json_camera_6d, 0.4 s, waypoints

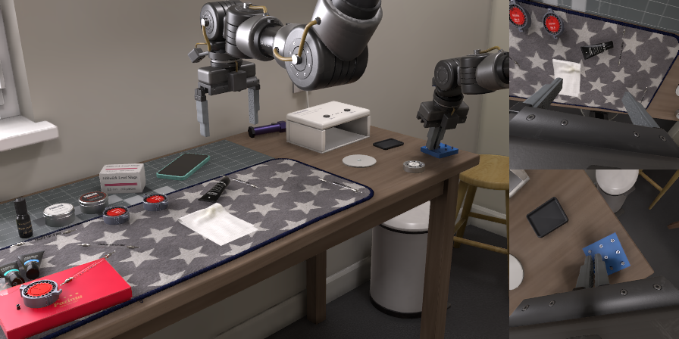R 453 -66 1536, -6 76 65, 96 -13 25, 5. L -50 -93 1234, 4 93 37, 80 -25 55, 110. Camera 546, -4 -93 -37
{"right": {"position": [0.453, -0.066, 1.536], "rotation": [-0.273, -0.639, 0.720, 0.960, -0.134, 0.245], "gripper": 0.005}, "left": {"position": [-0.050, -0.093, 1.234], "rotation": [-0.598, -0.274, 0.753, 0.801, -0.247, 0.546], "gripper": 0.110}}

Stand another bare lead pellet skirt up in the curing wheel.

{"right": {"position": [0.453, -0.066, 1.536], "rotation": [-0.273, -0.639, 0.719, 0.960, -0.134, 0.245], "gripper": 0.002}, "left": {"position": [-0.050, -0.093, 1.234], "rotation": [-0.598, -0.274, 0.753, 0.801, -0.247, 0.546], "gripper": 0.110}}
